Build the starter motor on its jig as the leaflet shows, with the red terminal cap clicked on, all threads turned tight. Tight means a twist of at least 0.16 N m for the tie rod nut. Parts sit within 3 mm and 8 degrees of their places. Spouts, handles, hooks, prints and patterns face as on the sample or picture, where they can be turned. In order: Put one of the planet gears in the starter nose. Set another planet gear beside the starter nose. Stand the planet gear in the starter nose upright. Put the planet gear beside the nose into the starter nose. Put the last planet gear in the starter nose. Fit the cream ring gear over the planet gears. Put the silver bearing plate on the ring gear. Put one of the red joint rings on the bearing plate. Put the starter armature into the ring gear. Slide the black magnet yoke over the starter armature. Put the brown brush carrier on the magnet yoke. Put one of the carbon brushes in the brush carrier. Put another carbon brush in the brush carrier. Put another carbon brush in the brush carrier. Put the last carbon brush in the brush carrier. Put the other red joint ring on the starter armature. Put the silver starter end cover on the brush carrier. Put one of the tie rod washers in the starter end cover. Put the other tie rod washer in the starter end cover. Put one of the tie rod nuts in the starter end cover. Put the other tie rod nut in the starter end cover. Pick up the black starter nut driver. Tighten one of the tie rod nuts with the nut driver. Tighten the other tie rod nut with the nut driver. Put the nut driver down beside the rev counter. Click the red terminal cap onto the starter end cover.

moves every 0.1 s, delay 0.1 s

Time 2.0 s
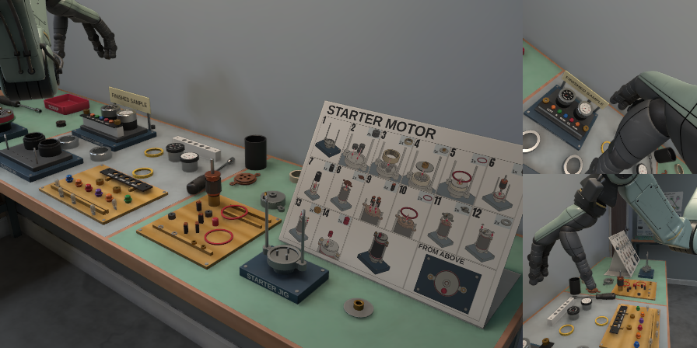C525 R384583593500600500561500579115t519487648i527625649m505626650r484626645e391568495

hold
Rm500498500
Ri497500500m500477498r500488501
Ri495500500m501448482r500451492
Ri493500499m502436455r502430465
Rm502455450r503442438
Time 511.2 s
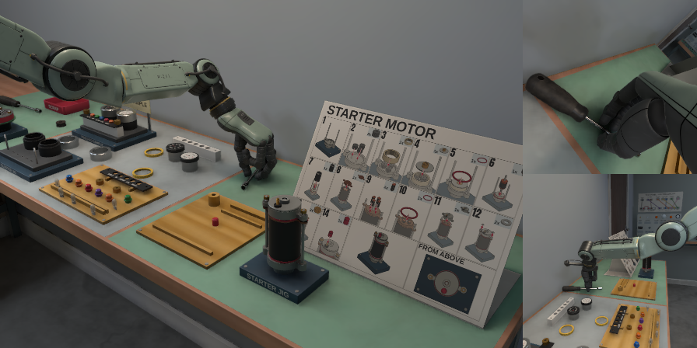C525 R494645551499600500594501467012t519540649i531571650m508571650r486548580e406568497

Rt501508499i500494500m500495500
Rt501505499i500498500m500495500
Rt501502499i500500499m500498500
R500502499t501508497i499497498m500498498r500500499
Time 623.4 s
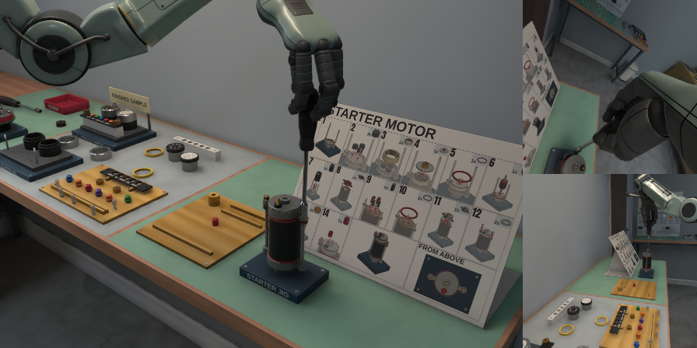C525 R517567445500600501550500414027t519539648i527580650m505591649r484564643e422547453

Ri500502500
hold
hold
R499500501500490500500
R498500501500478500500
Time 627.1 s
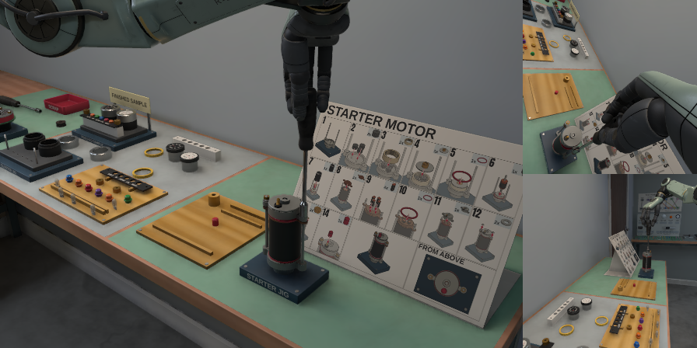C525 R513567439500600500500500600016t520548649i528576650m505589651r484564643e435530422

R500500501500510501500
R499500502500521501500
R498500503499529500500
R498500504499534500500t499498500
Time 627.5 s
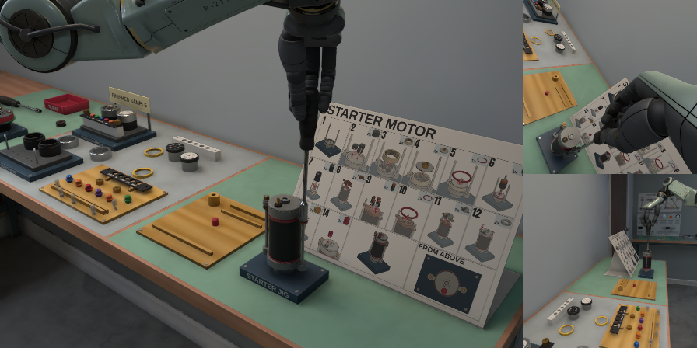C525 R513567440499600500521500598016t517548649i527574650m506590651r484565644e432535423

R499501505500537500500t500496500i499501500m500495499
R500501506500541499500t501496500i499503500r501497499
R501501506500542500500t501500500i499503500m500498500
R501500506500542500500t503506499i500503500m500499500r500498499
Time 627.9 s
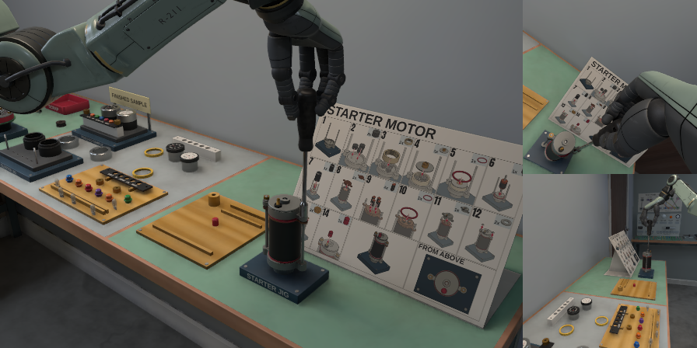C525 R512567442499600501577500564022t516541649i527576650m506586650r484564644e419552428

R502500505499543500500t504513497i500501500m500498500
R503500505499543500500
R504500504499541500500
R505500504499541500500t499500500i501497500m500497499
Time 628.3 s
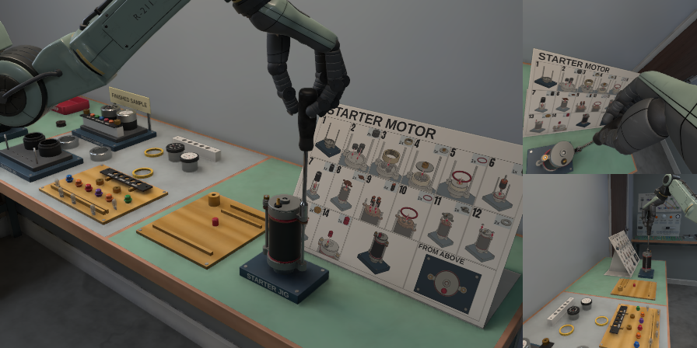C525 R513567444499600501599501513015t519548648i527576650m506587651r484566644e413557435

R505501503499542500500t500501500m500496499
R505501502499543500500t502503499i501497500m500495499
R506501501499543500500t503507498i501498500r501496499
R506500500499543501500t502509497i500500501
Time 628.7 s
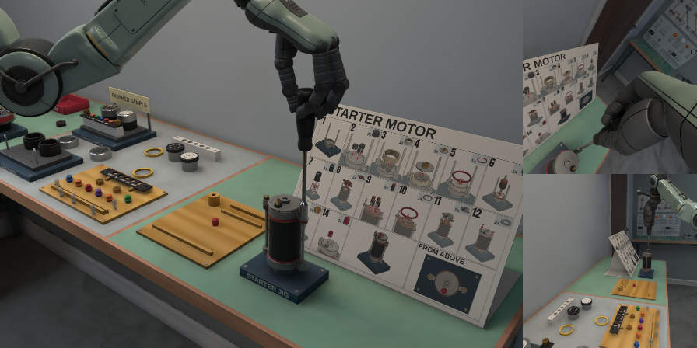C525 R515567445500600502587501451017t518543649i528573650m507586650r483567644e414557445

R505500500499537501500t503513497i499502501r501495498
R504500500498530501500
R502500499498519501500t500504499i499502500m500496499
R500500500499507500500t499505499r500497499
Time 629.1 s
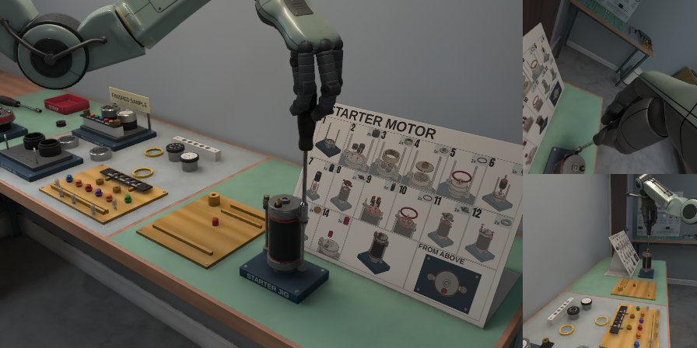C525 R517567445500600501553500415016t519546649i527574651m507588651r484566644e421549452

Rt499505498
Rr500499499
R500500499t499499499i500503500m500502500r500499500
Rt500498499m500503500r500499500
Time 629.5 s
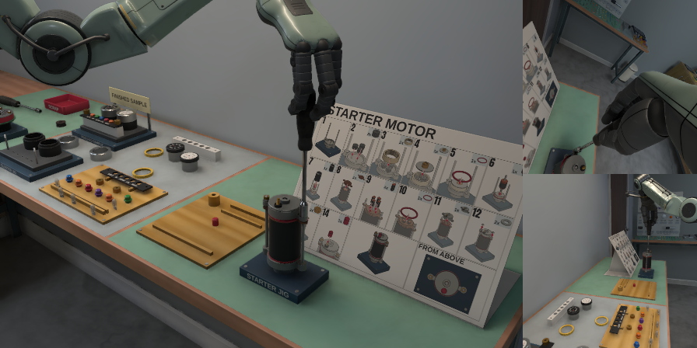C525 R517567445501600500550500414018t518545649i527575651m507587651r483565644e422547453

Rt500497499i500503500m500504500
Rt500495500i500503500m500502500
Rt500491501i500503500m500499500
Rt500494501i500503500r500501500
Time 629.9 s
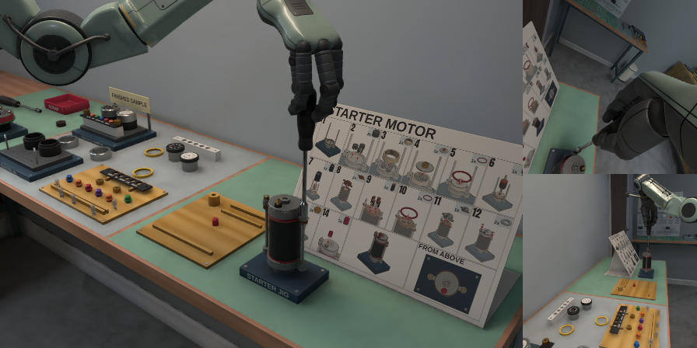C525 R517567444500600500550500414026t518540648i527579651m507591651r483564644e422547453

Rt500500501i500503500m499499500r500501500
Rt500504500m499500500
Ri500500499m499500499
Rt500503499m499500499
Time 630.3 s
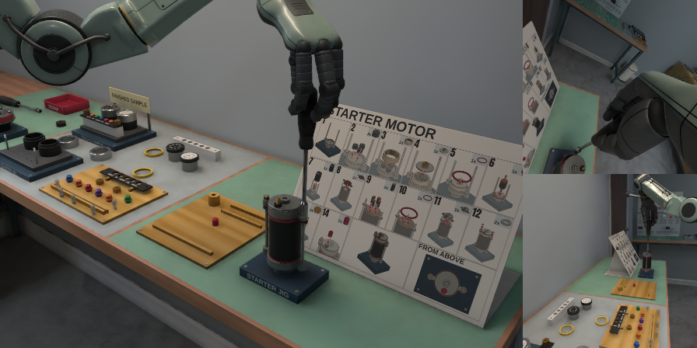C525 R517567444500600500550500414029t518538649i527583651m506589651r483565644e422547453

hold
hold
hold
R499500501500490500500
R497500501500478500500
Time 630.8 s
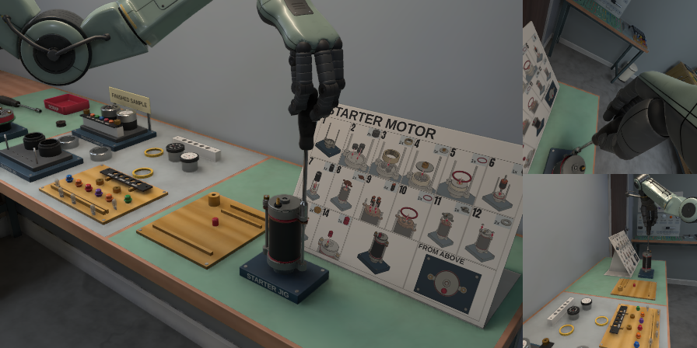C525 R517567445500600500552500415026t518541648i527582650m505589650r483565644e422547453

R495500500501468500500
R494499500501461500500
R494500499500458500500
R495500498500458500500
